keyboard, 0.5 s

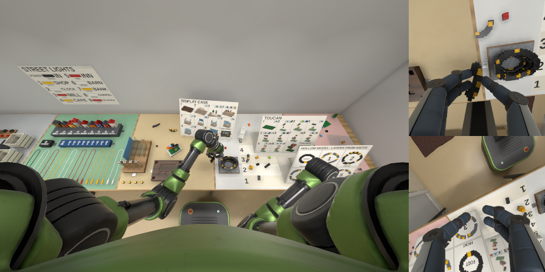R 497 723 124, 0 100 0, -93 0 38, 22, tips 0 -20 146, 12 18 146, -12 19 146. L 64 819 340, -2 100 2, 97 2 -24, 15, tips 0 16 146, 12 -16 147, -12 -16 147. Base. Head 0 59. Camera 960, 0 86 51, 100 0 0

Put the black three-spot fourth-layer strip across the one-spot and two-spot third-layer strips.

R> x1 L> d64 f36 s32 i1 e37 j1 x15
